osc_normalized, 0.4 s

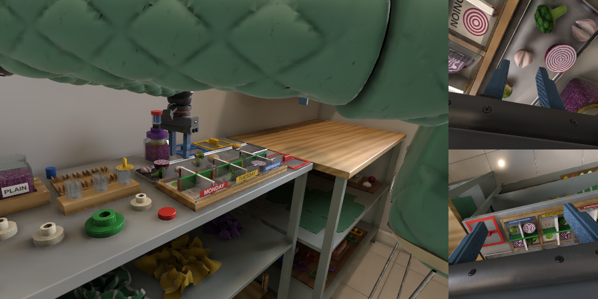R 411 -60 1109, 0 0 -100, 0 100 0, 110. L 741 122 908, -1 0 -100, 96 29 -1, 39. Base. Camera 112 603 1164, 65 -71 -29, -72 -69 6

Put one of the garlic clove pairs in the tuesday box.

[-0.004, -0.001, 0.002, 0.000, 0.000, 0.000, -1.00, 0.004, 0.003, -0.020, 0.001, -0.001, 0.006, 0.28, 0.000, 0.000, 0.000]
